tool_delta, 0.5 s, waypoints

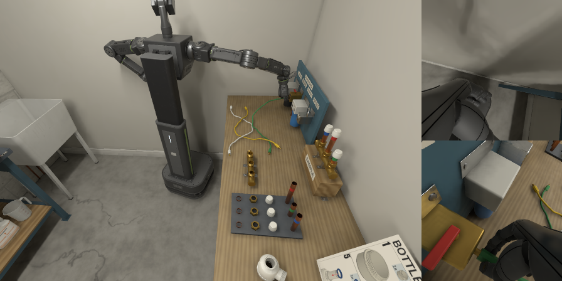R 501 722 1248, 30 85 43, -12 48 -87, 12, tips 14 29 103, 19 53 105, 8 53 104, -9 36 47, -18 35 43. L -395 756 1507, 86 28 -42, 3 -86 -51, 81, tips 13 10 103, 18 -89 104, 3 -90 105, -11 -90 102, -24 -88 86. Base. Camera 1723, -3 66 75, 100 5 0

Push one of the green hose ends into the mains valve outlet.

R503500501500500500488t504524488i499487496m497486493r500500500l500500500 L500500501500500500500 B500500500
